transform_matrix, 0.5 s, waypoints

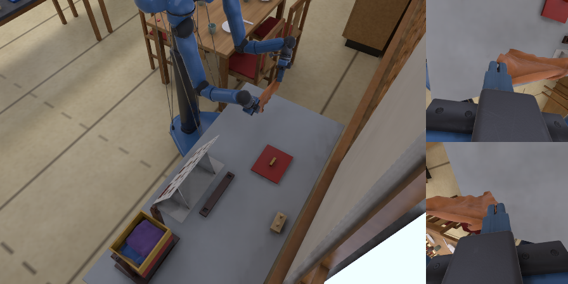R 512 -149 219, 13 53 -84, 0 -85 -53, 2. L 507 150 216, 14 -52 -84, 2 -85 53, 2. Base. Camera 957 -1233 1531, -33 48 -82, 83 56 0
right matrix: 0.992 0.001 0.130 0.512 -0.068 -0.847 0.528 -0.149 0.111 -0.532 -0.839 0.219; gripper: 0.002
left matrix: 0.990 0.017 0.141 0.507 0.089 -0.851 -0.518 0.150 0.111 0.525 -0.844 0.216; gripper: 0.002
base: 0.000 0.000 0.000

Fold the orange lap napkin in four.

right matrix: 0.984 0.010 0.177 0.481 -0.085 -0.850 0.520 -0.143 0.156 -0.527 -0.835 0.221; gripper: 0.000
left matrix: 0.982 0.009 0.187 0.475 0.106 -0.850 -0.516 0.153 0.154 0.527 -0.836 0.219; gripper: 0.004
